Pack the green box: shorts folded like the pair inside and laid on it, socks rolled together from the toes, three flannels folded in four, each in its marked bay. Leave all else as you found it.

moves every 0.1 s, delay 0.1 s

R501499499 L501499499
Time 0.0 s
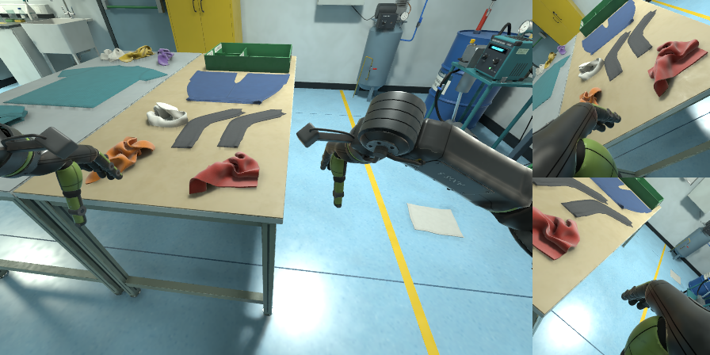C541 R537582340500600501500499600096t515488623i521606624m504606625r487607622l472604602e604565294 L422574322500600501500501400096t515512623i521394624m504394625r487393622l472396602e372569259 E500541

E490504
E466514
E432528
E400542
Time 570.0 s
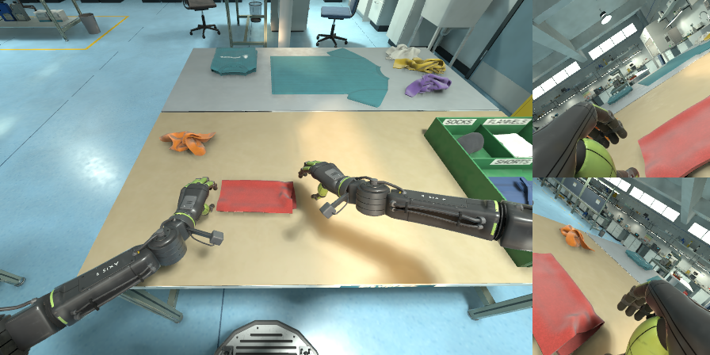C550 R533634356475591532455460580060t515509624i521585626m503585625r487585622l472587610e615572281 L459638348516581557495558419041t515481625i521425625m504425625r487424621l473422609e391606251 E500550

R495488505496488494500t500496500i500503500m501503500r500504500 L485483494496505502500t500503500i500497500m500497500r500496500l500496500e477470504
R495488505496487494500i500502500 L485483493495505502500
R496489505496488494500 L486484493495504502500i500498500m500498500
R499492503497493496500m500501500 L491489495
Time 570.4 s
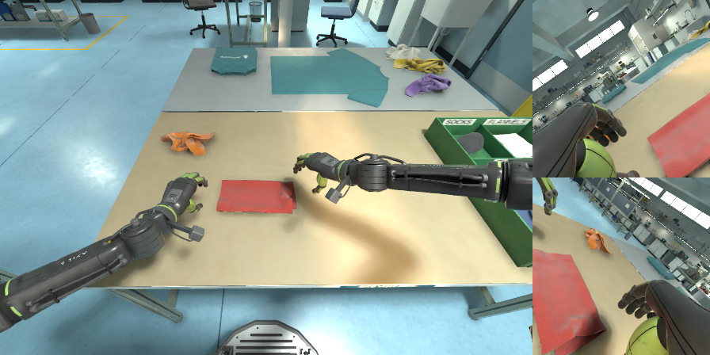C550 R531630358479595522437470572068t515505624i521588626m504588625r487590622l472590609e610555291 L452631345517585550487552416048t515485625i521422625m504422625r487420622l473418609e381593252 E500550

L497495498499501500500
hold
hold
hold
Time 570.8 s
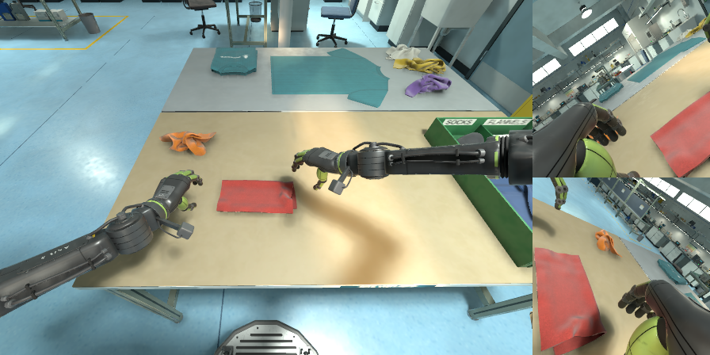C550 R531629359482597518432474568069t515505624i521589626m504589625r487590622l472590609e606547295 L450629344517586547485550415049t515485625i521421625m504421626r487420621l473418609e378589252 E500550

hold
R487503500499493498500 L498487505498501502500
R475506501498486495500 L496475510496502503500
R469507502497483494500 L494469512495502504500
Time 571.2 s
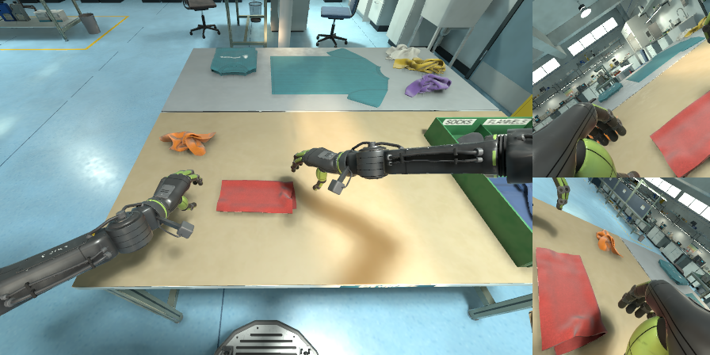C550 R528629359482597517429475566069t515505624i521589626m504589625r487590622l472590609e603546297 L450627345517587546484549414049t515485625i521421625m504421626r487420621l473418609e378588254 E500550

R470507502497483494500 L493470512495501504500
R471506502497483495500e447486520 L494469512495501504500
R472506501497483495500e453498516 L495468511495502504500
R472507500497482494500e457506513 L496468511495502504500
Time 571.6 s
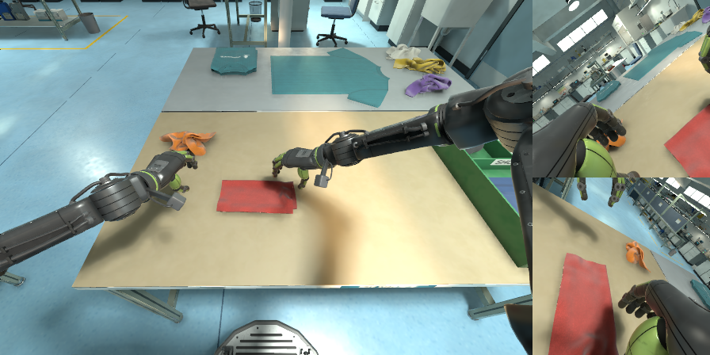C550 R516633359487599508413485546069t515505624i521589626m504589625r487590622l472590609e582537307 L448615349512591539479541411049t515485625i521421625m504420626r487420621l473418609e377579260 E500550

R472508500497482494500e462512510 L497471510496501503500
R472513500498484495500e466522509 L499482506497501502500
R473519500499484496500e470530506
R474522500500484496500e469536505 L501498499500500500500
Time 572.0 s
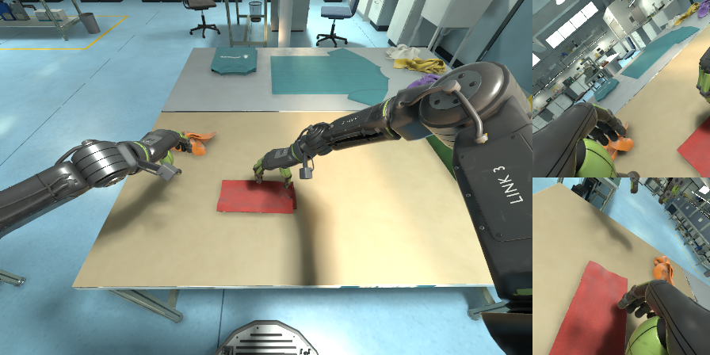C550 R504638360494600501403494522069t515505624i521589626m504589625r487590622l472590609e565542312 L446604353509594533475534409049t515485625i521421625m504420626r487420621l473418609e377573265 E500550

R476520500500486496500e469536501
R486518499500491497500e480530499
R496513499e492521499
R501512498e499517499
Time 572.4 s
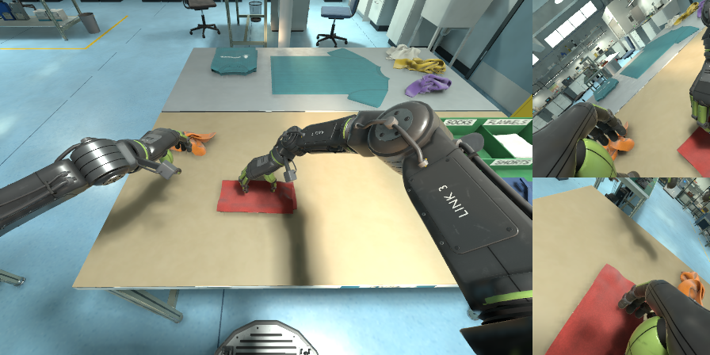C550 R495647360500600500400500503069t515505624i521589626m504589625r487590622l472590609e554556313 L446604353509594533475534409049t515485625i521421625m504420626r487420621l473418609e377573265 E500550

R502511499
R502511499
R501510499
R500506499
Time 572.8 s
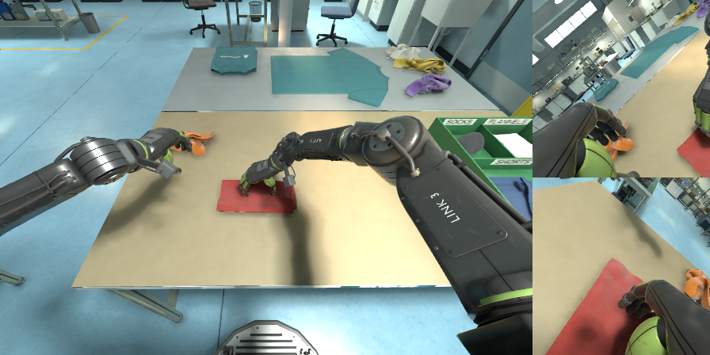C550 R494652360500600500400500502069t515505624i521589626m504589625r487590622l472590609e554561312 L446603353509594533475534409049t515485625i521421625m504420626r487420621l473418609e377573266 E500550

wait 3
Rt501500500
hold
Ri500501499
L502499499
Rm499501501
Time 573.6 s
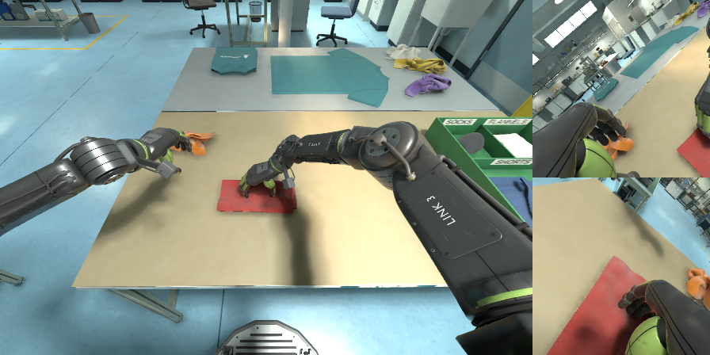C550 R494654360500600500400500503070t515504624i521589625m504589625r487590622l472590609e553563312 L446604354509594533475534409049t515485625i521421625m504420626r487420621l473418609e377573266 E500550

Ri500501500
hold
Rt500501500
R501501499
R501502499i500500501e500508499
Rm500501500e501508499
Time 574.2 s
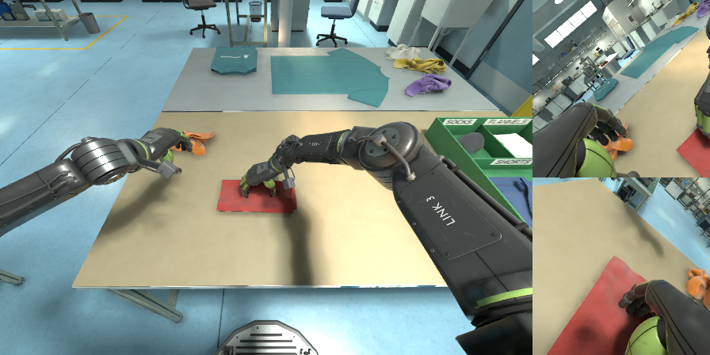C550 R494654360500600500400500502070t515504624i521590625m504589626r487590622l472590609e553563312 L446604354509594533475534409049t515485625i521421625m504420626r487420621l473418609e377573266 E500550

hold
hold
Rt500503500i500497500m500498500r500497500l500499501
Rt500514500i500495500m500497500r500495500l500496501
Rt501527498i499489500m500493499r500495500
